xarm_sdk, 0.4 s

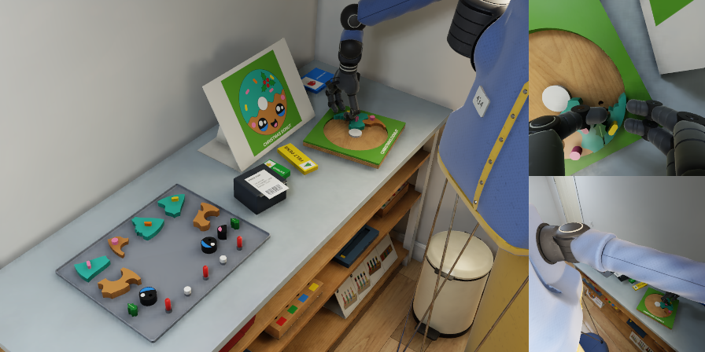R 153 -834 39, 1 -3 -100, 26 -96 3, 26, tips 0 -25 158, 15 23 160, -15 22 160. Camera 851 950 1276, -18 -76 -63, -98 22 1
arm.set_servo_cartesian([153.4, -834.1, 38.6, 178.3, -0.2, 15.3])
arm.set_gripper_position(142)
arm.move_thumb(0.0, -25.5, 158.4)
arm.move_index(15.2, 23.2, 160.4)
arm.move_middle(-15.2, 21.9, 160.2)

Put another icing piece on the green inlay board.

arm.set_servo_cartesian([178.5, -813.4, 87.4, 178.3, -0.3, 16.8])
arm.set_gripper_position(132)
arm.move_thumb(0.0, -22.2, 158.3)
arm.move_index(15.2, 20.8, 160.3)
arm.move_middle(-15.2, 20.3, 160.2)
